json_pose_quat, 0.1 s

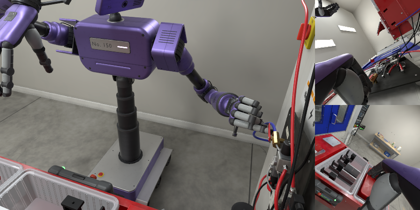R 764 39 1325, 0 0 -100, 100 0 0, 168, tips 26 -18 216, 37 182 218, 7 183 219, -22 184 213, -49 181 180. L 462 890 1107, 58 79 18, -68 59 -43, 0, tips 37 -77 141, 31 -80 216, 11 -76 130, -17 -70 116, -39 -68 105. Camera 1326 747 1680, -80 -30 -52, -36 93 0
{"right": {"position": [0.764, 0.039, 1.325], "rotation": [0.001, 0.708, 0.707, -0.001], "gripper": 0.168, "thumb": [0.026, -0.018, 0.216], "index": [0.037, 0.182, 0.218], "middle": [0.007, 0.183, 0.219], "ring": [-0.022, 0.184, 0.213], "little": [-0.049, 0.181, 0.180]}, "left": {"position": [0.462, 0.890, 1.107], "rotation": [0.744, -0.411, 0.493, 0.185], "gripper": 0.000, "thumb": [0.037, -0.077, 0.141], "index": [0.031, -0.080, 0.216], "middle": [0.011, -0.076, 0.130], "ring": [-0.017, -0.070, 0.116], "little": [-0.039, -0.068, 0.105]}}

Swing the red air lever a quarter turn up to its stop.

{"right": {"position": [0.764, 0.038, 1.325], "rotation": [0.001, 0.708, 0.707, 0.000]}, "left": {"position": [0.462, 0.886, 1.097], "rotation": [0.746, -0.410, 0.492, 0.185], "index": [0.028, -0.092, 0.220]}}
